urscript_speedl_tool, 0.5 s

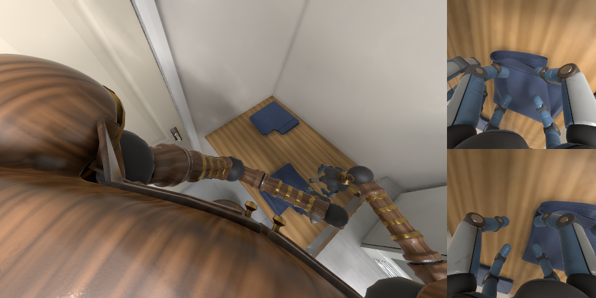R 568 865 225, 8 98 18, -100 8 0, 78, tips 0 -49 179, 49 0 179, 0 49 179, -49 0 179. L 455 866 106, 18 94 27, 3 27 -96, 78, tips 0 49 179, 49 0 179, 0 -49 179, -48 0 179. Base. Camera 971, -1 89 45, 100 1 0

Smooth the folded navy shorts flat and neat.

speedl(in_tool([-0.004, 0.003, 0.000, 0.01, 0.01, 0.00]), a=5) # right
rq_move(153) # right
set_thumb([0.000, 0.000, 0.000]) # right
set_index([0.000, 0.000, 0.000]) # right
set_middle([0.000, 0.000, 0.000]) # right
set_ring([0.000, 0.000, 0.000]) # right
speedl(in_tool([-0.003, -0.004, 0.000, 0.00, 0.00, 0.00]), a=5) # left
rq_move(153) # left
set_thumb([0.000, 0.000, 0.000]) # left
set_index([0.000, 0.000, 0.000]) # left
set_middle([0.000, 0.000, 0.000]) # left
set_ring([0.000, 0.000, 0.000]) # left
set_base([0.035, 0.088, 0.390])
